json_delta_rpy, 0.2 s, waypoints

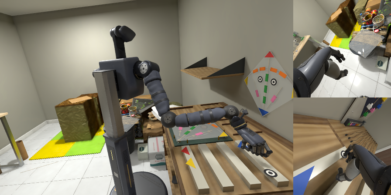R 110 -788 922, -1 -6 -100, -32 -94 6, 28, tips 16 18 107, 16 77 107, 7 44 75, -10 40 66, -21 39 60. L 400 439 1064, 0 0 -100, 0 -100 0, 33, tips 15 -23 125, 24 -71 126, 6 -71 125, -10 -40 66, -21 -39 59. Base. Camera -640 -823 1427, 71 65 -27, 65 -76 -11

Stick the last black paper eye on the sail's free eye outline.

{"right": {"position": {"x": -38.0, "y": -33.9, "z": -3.7}, "rotation": {"roll": 0.5, "pitch": 0.2, "yaw": -20.6}, "thumb": {"thumb_x": 0.1, "thumb_y": 0.1, "thumb_z": 0.0}, "index": {"index_x": -0.1, "index_y": -0.5, "index_z": -0.2}, "middle": {"middle_x": 0.0, "middle_y": 0.0, "middle_z": 0.1}, "ring": {"ring_x": -0.1, "ring_y": 0.0, "ring_z": -0.6}, "little": {"little_x": 0.3, "little_y": 0.1, "little_z": -0.2}}, "left": {"position": {"x": 0.0, "y": -0.2, "z": 0.0}, "thumb": {"thumb_x": 0.1, "thumb_y": -0.1, "thumb_z": 0.0}, "index": {"index_x": 0.0, "index_y": 0.1, "index_z": 0.0}, "middle": {"middle_x": 0.0, "middle_y": 0.3, "middle_z": 0.0}, "ring": {"ring_x": -0.1, "ring_y": 0.1, "ring_z": -0.3}, "little": {"little_x": 0.2, "little_y": 0.0, "little_z": 0.0}}}
